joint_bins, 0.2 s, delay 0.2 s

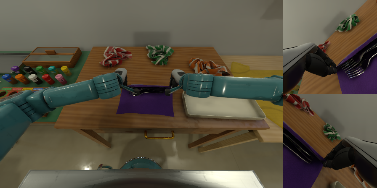R joints 84 48 -93 127 -157 79 -92, 511 -158 876, 20 1 -98, 98 1 20, 0, tips 15 37 126, 21 48 125, 4 47 125. L joints 66 31 -74 123 14 -94 77, 512 86 886, 24 0 -97, -97 0 -24, 0, tips 14 -36 125, 21 -48 125, 4 -45 124. Torso joints 248. Base. Head 0 55. Camera 164 0 1292, 57 0 -82, 0 -100 0

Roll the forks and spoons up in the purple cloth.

126 128 126 130 128 130 129 0 128 128 128 128 128 128 128 128 128 125 128 126 130 126 126 129 0 128 128 128 128 128 128 128 128 128 128 128 128 128 128 128
